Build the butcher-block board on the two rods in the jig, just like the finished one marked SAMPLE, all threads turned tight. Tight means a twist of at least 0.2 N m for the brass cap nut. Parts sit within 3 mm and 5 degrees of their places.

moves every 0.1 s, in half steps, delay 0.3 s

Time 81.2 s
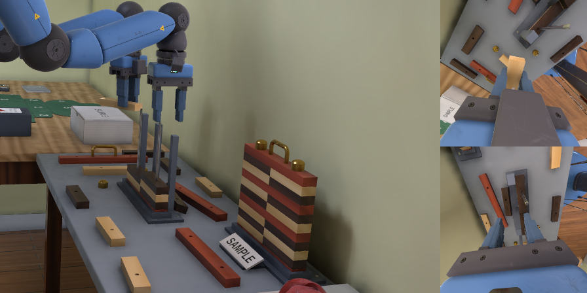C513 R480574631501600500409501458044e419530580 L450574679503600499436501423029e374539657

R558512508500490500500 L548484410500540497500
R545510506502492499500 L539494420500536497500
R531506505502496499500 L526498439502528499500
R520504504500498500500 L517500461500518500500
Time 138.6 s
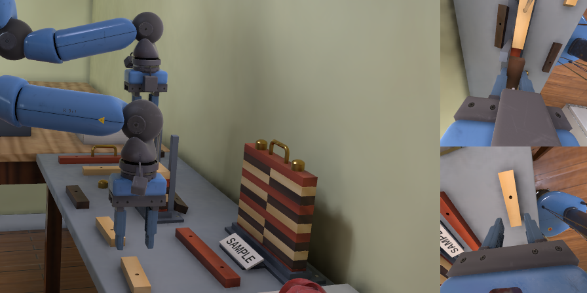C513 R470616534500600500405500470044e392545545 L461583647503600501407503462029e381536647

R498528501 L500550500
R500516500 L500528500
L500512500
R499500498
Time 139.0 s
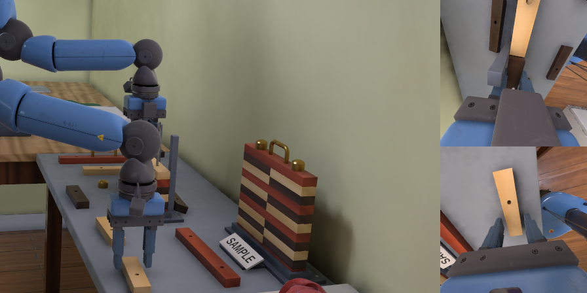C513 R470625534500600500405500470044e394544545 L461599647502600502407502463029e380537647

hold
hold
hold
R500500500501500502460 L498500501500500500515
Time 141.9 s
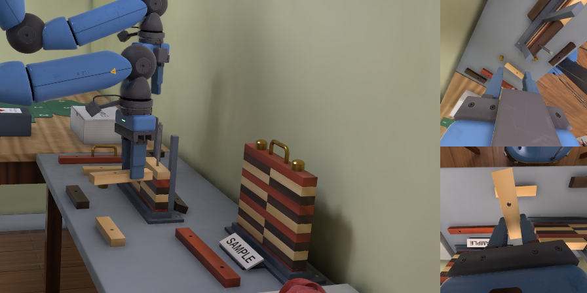C513 R462594584502600499453501588029e389545550 L460568682501600500439501421044e385533659

R487464576503564500500 L500492591501462502500
R484464576503564500500 L500490591500460500500
R484464576502564499500 L500488591500460500500
R485466574502562499500 L500490591500462500500
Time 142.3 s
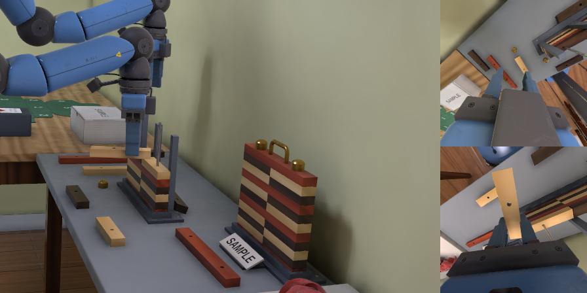C513 R460587601503600499499501600029e394544556 L459566702500600500465500406044e389529668

R488466574502562499500 L500490591502462499500
R492466576502564499500 L500488591502462499500
R497466578503564497500 L500488588500462500500
R499468578503562497500 L500488585500464500500
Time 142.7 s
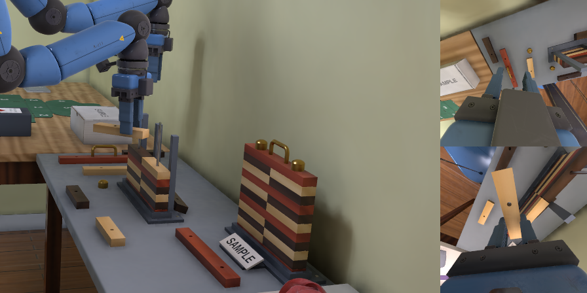C513 R456578620503600498551500586029e400541566 L459564725500600500498500400044e393520682

R501472571503556497500 L500490575500468500500
R502476560503546497500 L499490559500474500500
R501480544503536497500 L500492543501482502500
R501486528502524499500 L500494527503488500500
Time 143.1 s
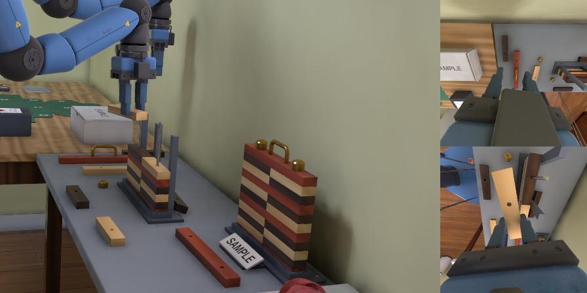C513 R455572635504600498581498558029e404537575 L459562742500600500523500403044e396512691

R501492513502512499500 L499496514502494499500
hold
hold
R500500500
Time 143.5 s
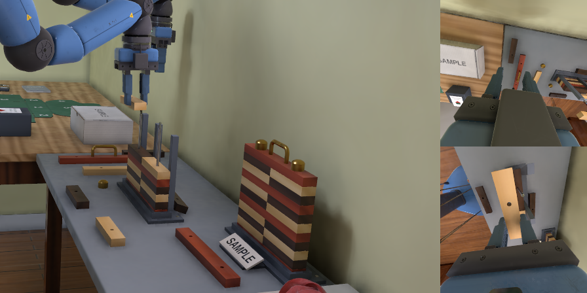C513 R456569644505600498593496537029e407533583 L459561751500600500535500406044e399504698

hold
hold
hold
R505500503
R514500507
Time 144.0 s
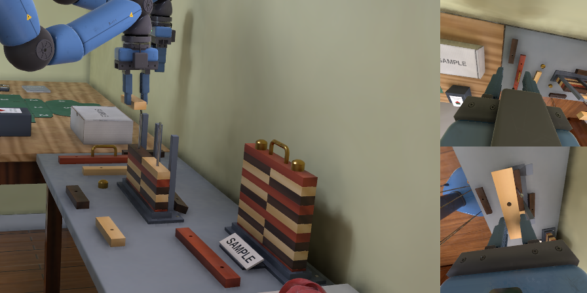C513 R456569644505600498593496537029e407533583 L459561751500600500535500406044e399503698

R521500508
R523502511
R519504510
R511504506
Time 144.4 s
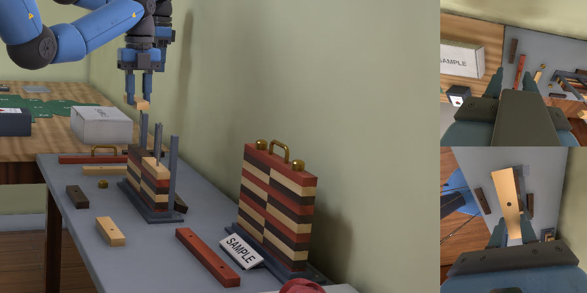C513 R458569645505600498593496537029e408532584 L459561751500600500535500406044e399503698

R504504502500500500500
R502504499
R500508500
R500510500
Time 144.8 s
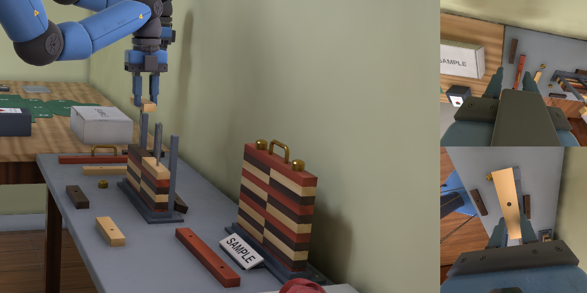C513 R461570647505600498593496537029e411530587 L459561751500600500535500406044e399503698

R497512500
R496514501
R496514501
R497516500
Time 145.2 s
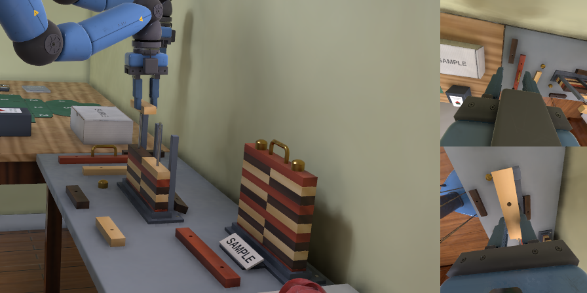C513 R461572647505600498593496537029e411530586 L459561751500600500535500406044e399503698

R498520501503500503500
R500520500504500505500
R500512500503500503500
hold
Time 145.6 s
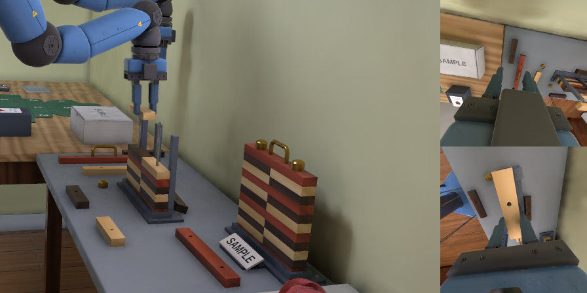C513 R461575647505600498593496537029e410531586 L459561751500600500535500406044e399503698

hold
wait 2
R498514501
R498530501
R498546501501500502500
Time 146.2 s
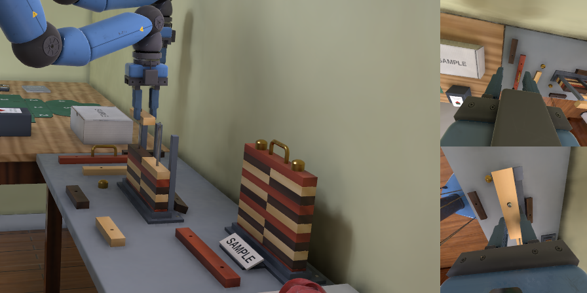C513 R461578647503600500593497536029e411531585 L459561751500600500535500406044e399503698

R500556500
R500560500
R500556500502500499500
R500540500
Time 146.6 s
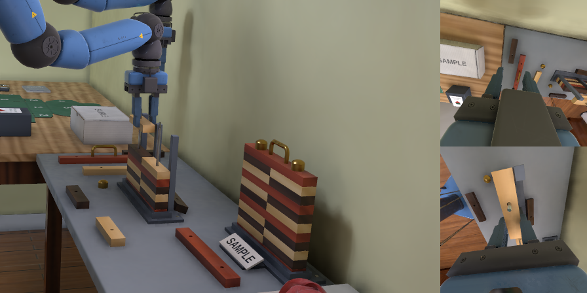C513 R461586647502600500593498536029e410532584 L459561751500600500535500406044e399503698

R500524500
hold
hold
R500500500
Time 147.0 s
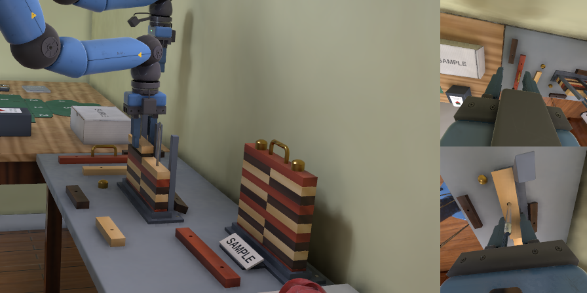C513 R461597647502600501593497536029e410532584 L459561751500600500535500406044e399503698

hold
hold
R500500500501500502515
hold
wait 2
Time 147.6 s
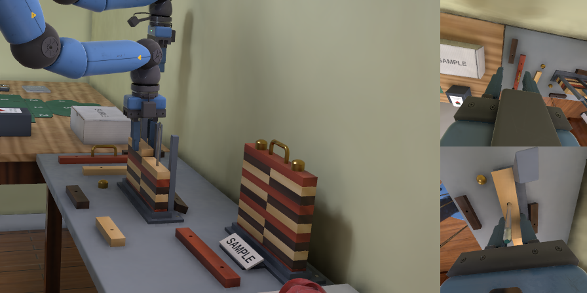C513 R461597647503600501593497536029e410532584 L459561751500600500535500406044e399503698

hold
hold
R500490500
R499474498
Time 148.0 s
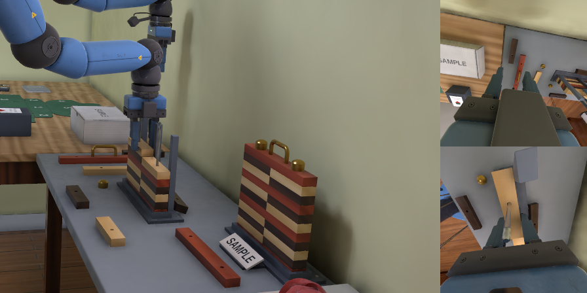C513 R461597647502600501593498536041e411532584 L459561751500600500535500406044e399503698

R499452498
R500426500
R500420500
R499434498499498498500
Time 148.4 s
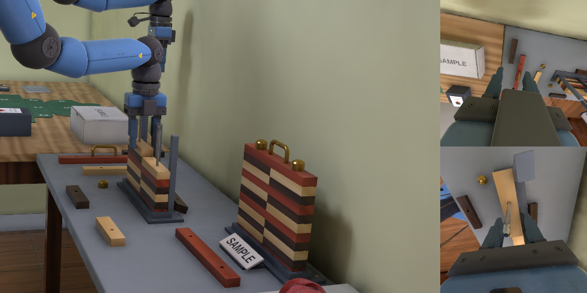C513 R461593647502600501593498536044e410532584 L459561751500600500535500406044e399503698

R504452489499490498500
R510468472499476498500
R518478454497460500500
R525482438496446498500
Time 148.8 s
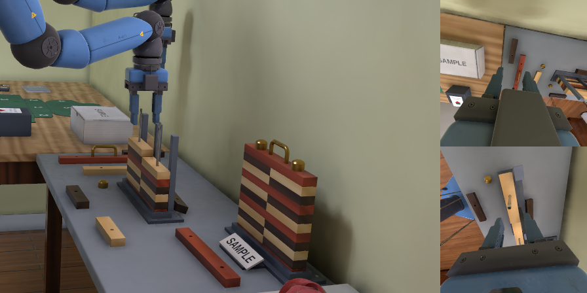C513 R461579647503600501593497537044e410532584 L459561751500600500535500406044e399503698

R530482428497438497500
R530482425497436497500
R532486427496434498500
R533488428496434498500
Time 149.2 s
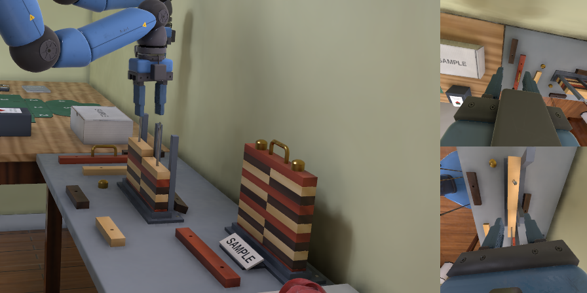C513 R465573638504600501578497562044e411533580 L459561751500600500535500406044e399503698

R533488428495434497500
R536488429495432497500
R536490429495432497500
R536490429495434497500
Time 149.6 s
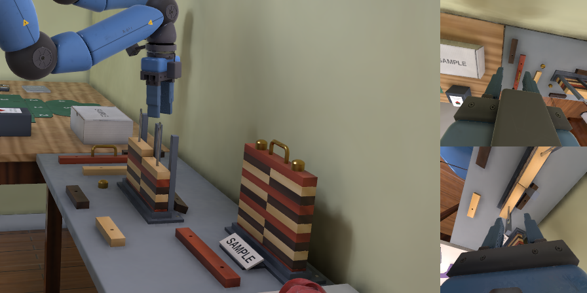C513 R473570622505600501539497592044e411536572 L459561751500600500535500406044e399503698

R534490430495434497500
R534490430495432497500
R534488430493432495500
R536488429493434495500
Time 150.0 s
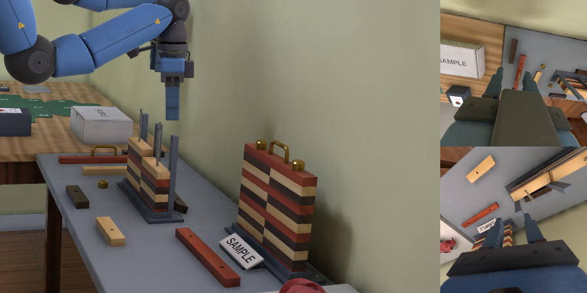C513 R482567604507600501483500598044e414537565 L459561751500600500535500406044e399503698

R534488427492434497500
R533486428492432497500
R533486428492432497500
R533486428492434497500
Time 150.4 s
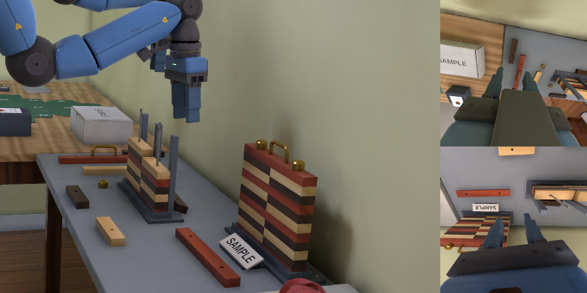C513 R490565588510600501437505577044e416537560 L459561751500600500535500406044e399503698

R531484430492434497500
R531482430490434495500
R530482428490434495500
R530482428489434496500
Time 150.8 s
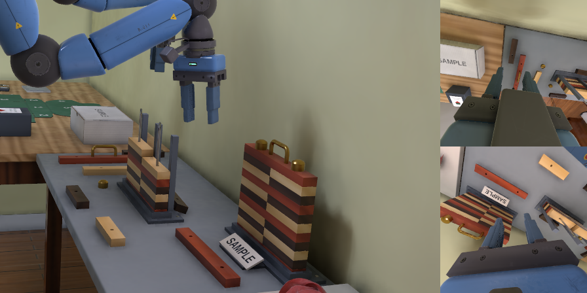C513 R497562574511599501409510541044e419536556 L459561751500600500535500406044e399503698

R528482435490440498500
R523484445492450497500
R515490460493462498500
R510492475496474498500
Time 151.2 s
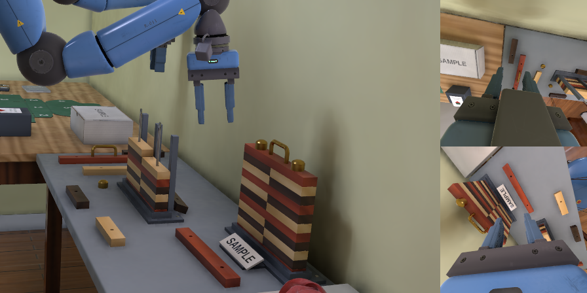C513 R504558559514599501401514491044e424534551 L459561751500600500535500406044e399503698

R507494486496486498500
R502498496
R500500500500500500500
hold
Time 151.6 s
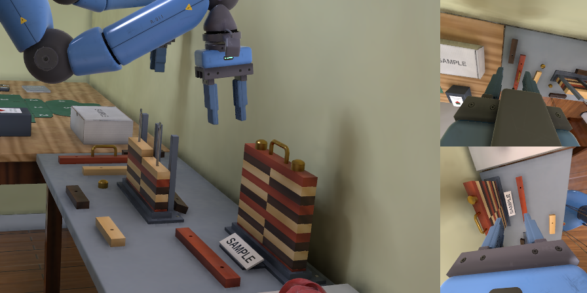C513 R508556549515599501409514462044e427532548 L459561751500600500535500406044e399503698

hold
hold
R497502500 L500502500
R497508500e498512501 L500508500e500510500
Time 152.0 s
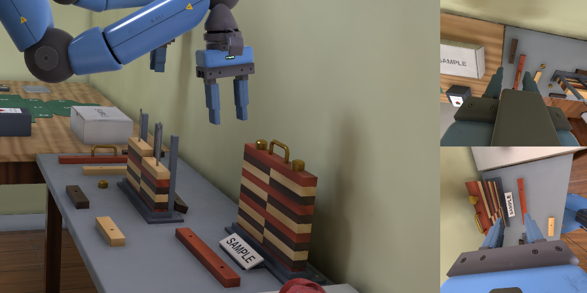C513 R509556549515599500410514460044e428532547 L459561751500600500535500406044e399503698

R500520500e500522500 L500518500e500524500
R500530500e500532500 L500530500e500534500
R500538500e500538500 L500540500e500538500
R500548500e497542500 L500548500e500542500
R500550500e497544500 L500548500e500542500
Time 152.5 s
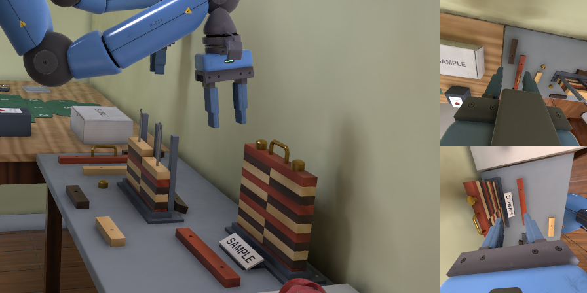C513 R508558548515599500409514460044e427535547 L459563751500600500535500406044e399506698

R500546500e497544500 L500546500e500542500
R500540500e500542500 L499542498e500542500
R500540500e500540500 L499538498e500542500
R499540498e497540500 L500540500e500540500
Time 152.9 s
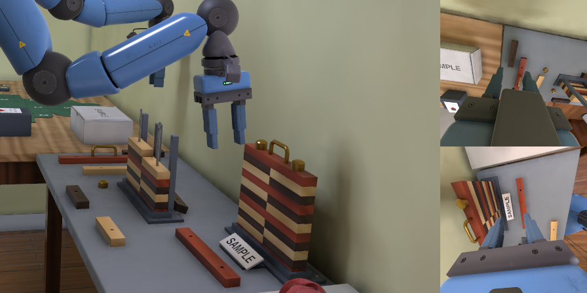C513 R509570549515599500409514460044e427546547 L459575751500600500535500406044e399517698

R497538500e500540500 L500538500e500540500
R500538500e500540500 L500538500e500540500
R500540500e500540500 L500540500e500540500
R500538500e500540500 L500538500e500540500
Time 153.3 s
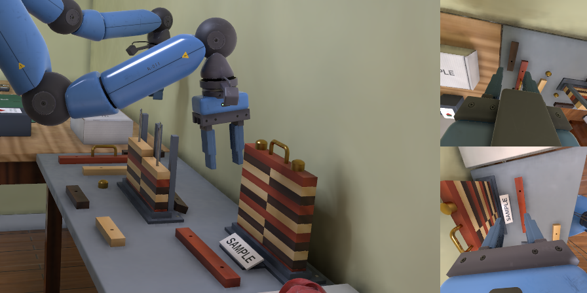C513 R509579548515599500409514460044e427555547 L459584751500600500535500406044e399526698

R500538500e500540500 L497538500e500540500
R500538500e500540500 L497540500e500540500
R499540498e500540500 L500540500e500540500
R499540498e498542501 L500538500e500540500
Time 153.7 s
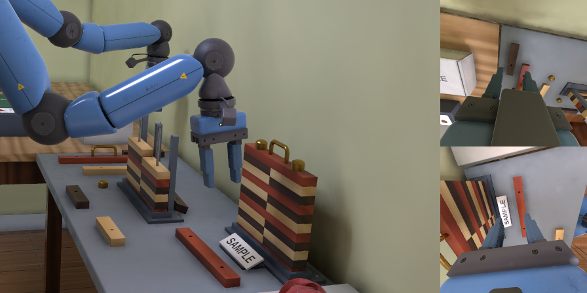C513 R509588549515599500409514460044e427564547 L459593751500600500535500406044e399535698

R500540500e500542500 L500538500e500540500
R500540500e500542500 L500540500e500542500
R498538501e500542500 L500540500e500542500
R498536501e500540500 L500536500e500542500
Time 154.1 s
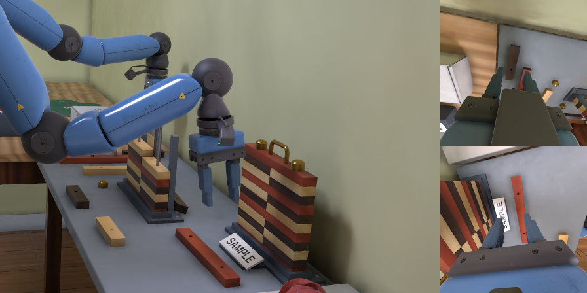C513 R509597548515599500409514460044e427573547 L459602751500600500535500406044e399544698

R500530500e503538500 L499530498e500540500
R500520500e503530500 L499520498e500532500
R500510500e502514499 L500510500e500516500
hold
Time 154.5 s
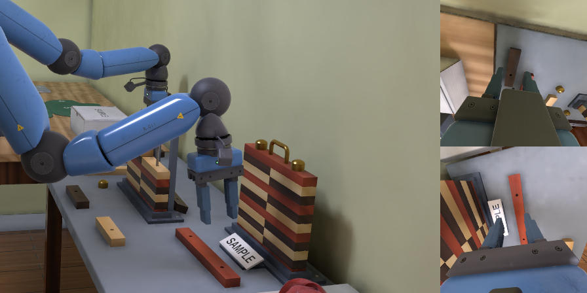C513 R509606549515599500409514460044e427582547 L459610751500600500535500406044e399553698

R499500498
hold
hold
R500500500 L500510500
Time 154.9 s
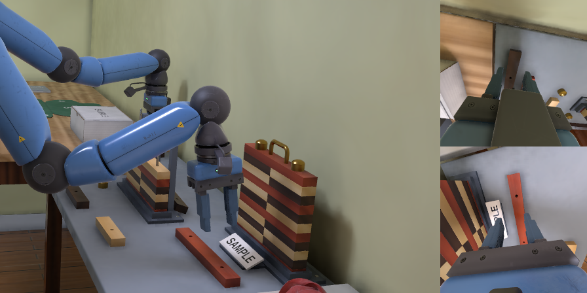C513 R509607549515599500409514460044e428584547 L459612751500600500535500406044e399555698

L500522500
L500532500
L498538501
L498542501
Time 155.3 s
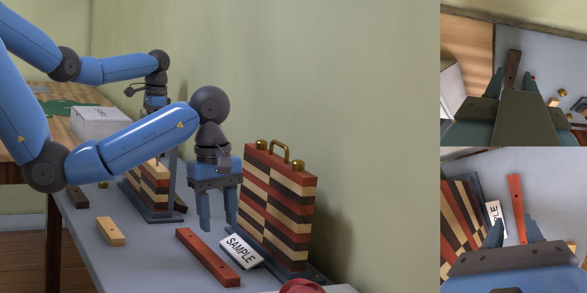C513 R509607549515599500409514460044e428584547 L459614751500600500535500406044e399555698

L500540500
L500530500
L500516500
L500506500
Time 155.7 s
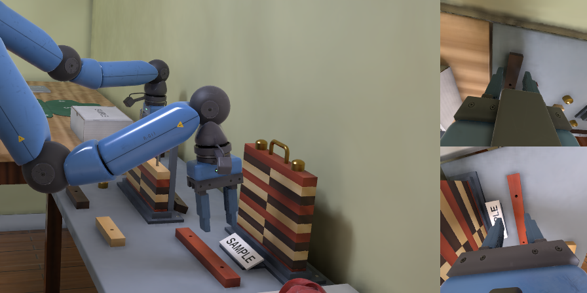C513 R509607549515599500409514460044e428584547 L459621751500600500535500406044e399554698

hold
hold
hold
hold
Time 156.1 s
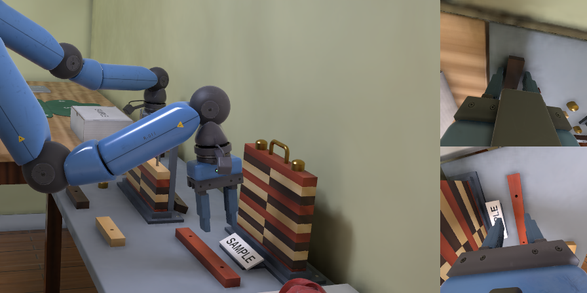C513 R509607549515599500409514460044e428584547 L459626751500600500535500406044e400553699

L499500498500500500460
L499500498500500500460
L500498500500500500460
hold
L500500500500500500468
hold
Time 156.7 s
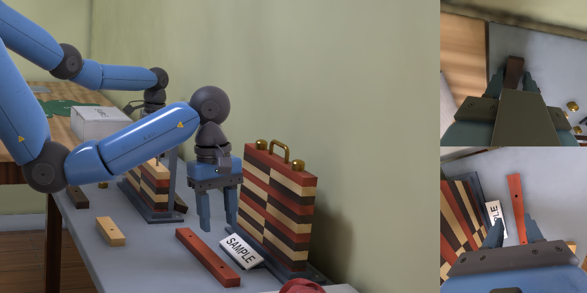C513 R509607549515599500409514460044e428584547 L459626751500600500535500406039e400553699

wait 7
L500502500
hold
hold
R500498500 L500500500
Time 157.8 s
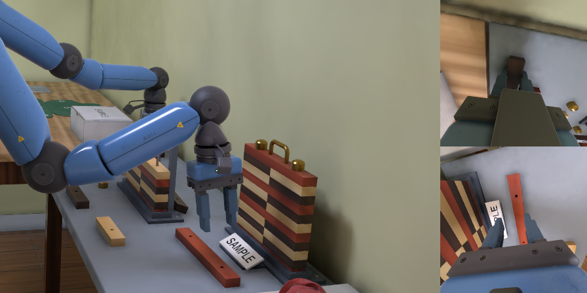C513 R509607549515599500409514460044e428584547 L459626751500600500535500406029e400553699

R500490500e500490500 L500492500e499492498
R500478500e500478500 L500480500e500480500
R500468500e498468501 L500466500e500466500
R499460498e500462500 L499458498e500462500
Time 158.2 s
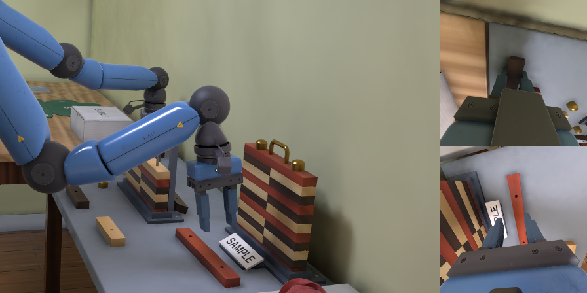C513 R509607549515599500409514460044e428583547 L459625751500600500535500406029e400552699

R499452498e503458500 L499450498e499464498
R500450500e503458500 L497448500e497466497
R500454500e500458500 L498456501e500462500
R498460501e500460500 L500460500e500458500
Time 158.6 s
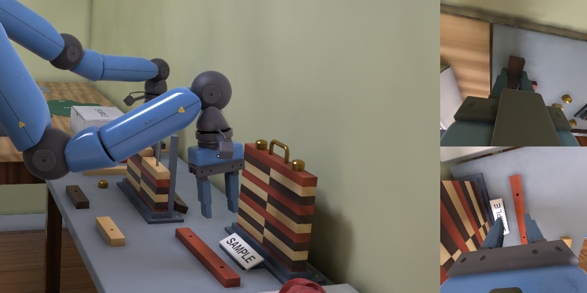C513 R509598548515599500409514460044e428575547 L459616751500600500535500406029e400545699

R500460500e500460500 L500460500e500460500
R500462500e500462500 L500462500e500460500
R499464498e497462500 L499464498e500462500
R499462498e497462500 L499460498e500460500
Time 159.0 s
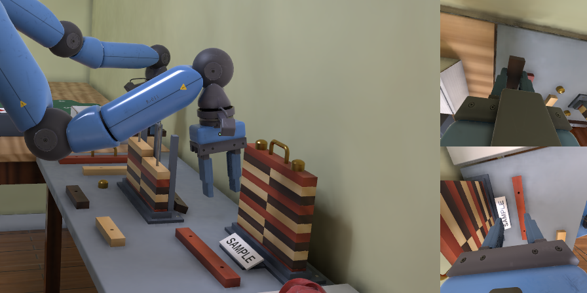C513 R509589549515599500409514460044e428568547 L459608751500600500535500406029e399538699

R500458500e500460500 L500456500e500460500
R500460500e500460500 L500458500e500460500
R500460500e498460501 L500460500e500460500
R500460500e500460500 L500460500e500460500
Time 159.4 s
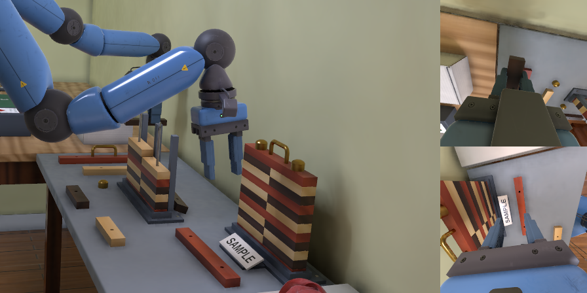C513 R509579548515599500409514460044e428557547 L459598751500600500535500406029e399527699

R500458500e500462500 L500460500e500462500
R497464500e497464500 L499464498e500462500
R497462500e497462500 L499462498e500462500
R500460500e500460500 L500460500e500460500
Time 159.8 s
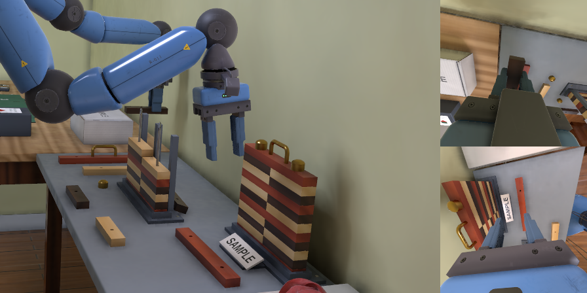C513 R509572549515599500409514460044e428551547 L459590751500600500535500406029e400520699

R500460500e500460500 L500460500e500460500
R500460500e500460500 L500460500e500460500
R500464500e497462500 L500462500e500460500
R500472500e494464500 L498470501e501458502
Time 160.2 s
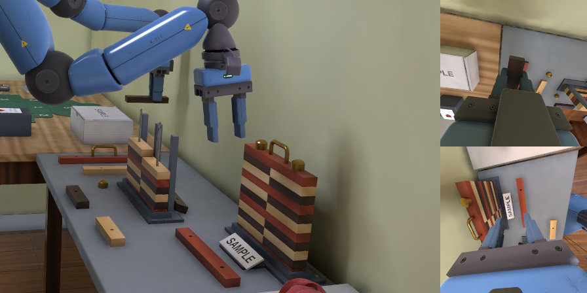C513 R509562549515599500409514460044e428540547 L459581751500600500535500406029e400510699

R499484498e494474500 L497482500e501468502
hold
R500498500
hold
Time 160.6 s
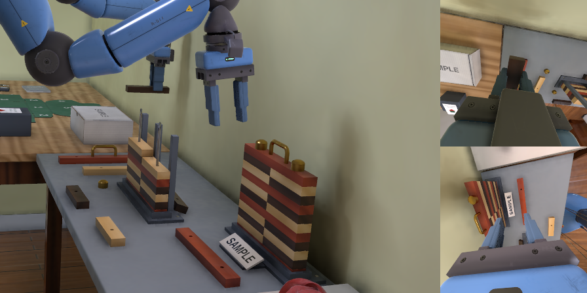C513 R509556549515599500409514460044e428534548 L459575751500600500535500406029e400503699

hold
hold
R497508500 L501496486500496500500
R497522500 L501494467500488500500
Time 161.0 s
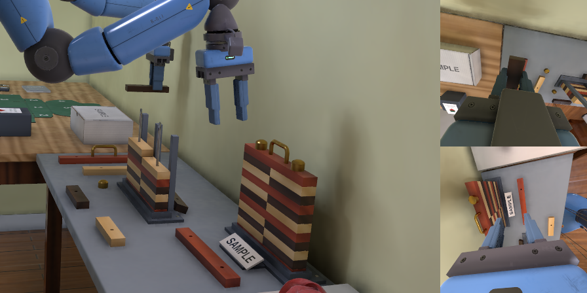C513 R509556549515599500409514460044e428532547 L459575751500600500535500406029e400501699

R499544498501500504500 L500494439500478500500
R499564498 L500490415500470500500
R499584498501500504500 L502490397500464500500
R499596498501500507500 L501490390500460500500
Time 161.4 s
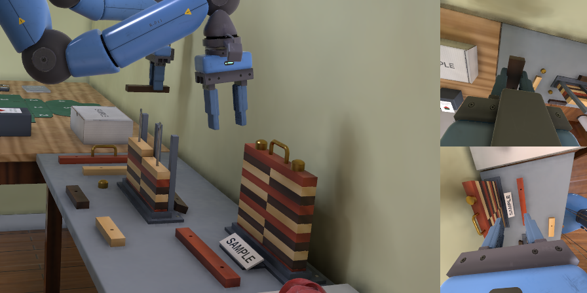C513 R508560549515599500409514460044e427533547 L459574746500600500541500409029e399505696

R497600500501500507500 L500490385500458500500
R497600500501500504500 L501490387500458500500
R498600501503500503500 L501490387500458500500
R498596501501500502500 L501488387500458500500
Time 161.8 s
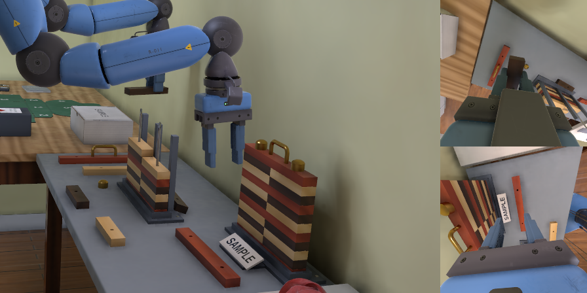C513 R508579549510600501409509460044e424534547 L460572723501600501565500424029e393521682

R499584498501500502500 L501488387499458498500
R499568498501500502500 L501490387499458498500
R500550500 L501492387500458500500
R500536500500500500500 L501494387500458500500
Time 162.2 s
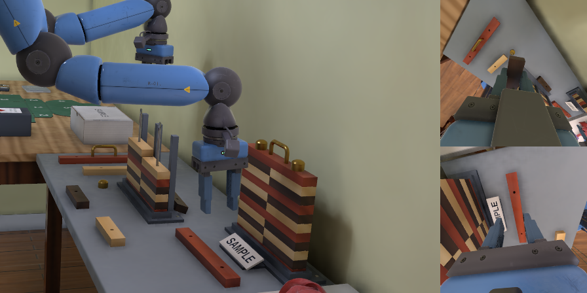C513 R508604549506600502409507460044e425534547 L461569695501600502588500452029e388530666

R500518500 L503496388499460498500
R500506500 L503500388499460498500
L503500388500458497500
L503500388500458497500
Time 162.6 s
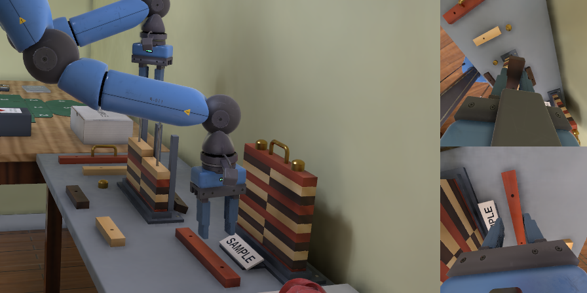C513 R508612549506600502409506460044e427532547 L461568670501600503598500482029e386533655

L501500390500460497500
L501500392500460497500
L503500407500464497500
L503500425500472497500
